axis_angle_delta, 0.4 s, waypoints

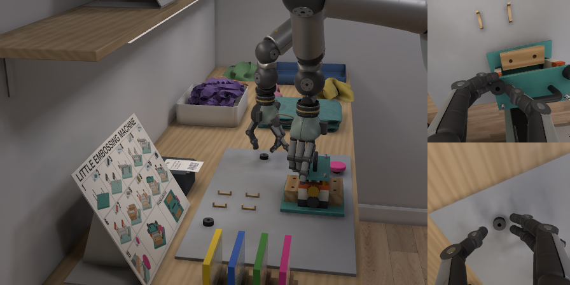R 561 -279 52, 0 0 -100, -96 28 0, 39, tips 0 -29 145, 23 28 146, 0 28 147, -23 100 131. L 411 69 135, 1 1 -100, -26 -97 -1, 22, tips 0 19 145, 23 -9 144, 0 -21 147, -23 -78 145. Base. Camera 337 1568 765, 19 -92 -35, -98 -21 -1

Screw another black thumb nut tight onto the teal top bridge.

right position: 0.0 0.0 0.0; gripper: 3.9; thumb: 0.0 0.0 0.0; index: 0.0 0.0 0.0; middle: 0.0 -0.1 0.0; ring: 0.0 0.3 -0.3
left position: -0.4 0.2 0.0; rotation: 0.00 0.01 -1.00 54.3; gripper: 0.8; thumb: 0.0 -0.1 -0.1; index: 0.0 -0.1 0.0; middle: 0.0 0.2 0.0; ring: 0.0 0.0 0.0
base: 0.0 0.0 0.0
